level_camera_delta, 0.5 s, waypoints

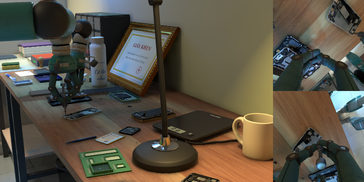R -244 324 1205, 1 100 0, -100 1 -1, 4, tips 0 -11 145, 12 10 146, -12 11 146. L -250 339 1356, -20 95 -24, -34 -30 -89, 0, tips 0 5 145, 12 -3 147, -12 -5 146. Base. Camera 391, -1 25 97, 100 2 0

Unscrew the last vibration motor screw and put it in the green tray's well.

R500503500500500500496t500521489i500484492m500484493 L500500500t500498500i500502499m500501499 B500500500
